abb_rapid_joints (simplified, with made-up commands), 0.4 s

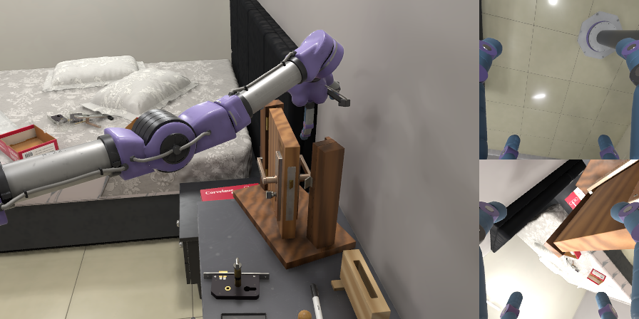R joints 81 31 26 75 -100 -121, 865 -541 414, 62 38 -68, -57 82 -6, 187, tips 0 -103 179, 103 0 180, 0 103 180, -103 0 180. L joints 24 146 122 -64 105 -106, 329 363 552, 0 0 -100, 0 -100 0, 195, tips 0 110 179, 110 0 179, 0 -110 179, -110 0 179. Camera -242 -908 872, 78 39 -49, 43 -90 -2
T_ROB_R: MoveAbsJ [81.4,31.0,25.9,75.1,-99.6,-120.5], v10, fine, tool0;
T_ROB_R: g_MoveTo 187.0;
T_ROB_R: Set_thumb [0.0,-103.4,179.1];
T_ROB_R: Set_index [102.7,0.1,179.6];
T_ROB_R: Set_middle [0.0,103.2,179.8];
T_ROB_R: Set_ring [-102.6,-0.4,179.6];
T_ROB_L: MoveAbsJ [24.2,146.2,122.1,-63.7,105.0,-105.9], v10, fine, tool0;
T_ROB_L: g_MoveTo 195.4;
T_ROB_L: Set_thumb [0.0,109.8,178.8];
T_ROB_L: Set_index [109.9,0.0,178.8];
T_ROB_L: Set_middle [0.0,-109.9,178.8];
T_ROB_L: Set_ring [-109.9,0.0,178.8];

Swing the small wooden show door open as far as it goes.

T_ROB_R: MoveAbsJ [69.9,32.4,42.8,81.3,-103.7,-111.0], v200, fine, tool0;
T_ROB_R: g_MoveTo 168.2;
T_ROB_R: Set_thumb [0.0,-95.5,180.2];
T_ROB_R: Set_index [92.8,0.1,180.7];
T_ROB_R: Set_middle [0.0,94.7,180.9];
T_ROB_R: Set_ring [-92.8,-0.4,180.7];
